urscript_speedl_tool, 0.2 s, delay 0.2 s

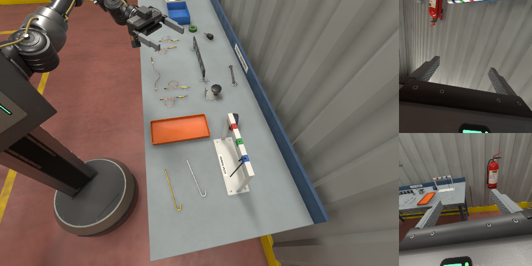R -572 418 -193, 97 9 23, 23 -8 -97, 110. L -84 346 570, 83 11 -55, 55 4 83, 110. Camera 766, 3 85 53, 100 -4 0

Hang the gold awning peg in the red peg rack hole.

speedl(in_tool([0.000, 0.000, 0.000, 0.00, 0.00, 0.00]), a=5) # right
rq_move(0) # right
speedl(in_tool([0.114, 0.002, 0.130, 0.18, 0.32, -0.81]), a=5) # left
rq_move(0) # left
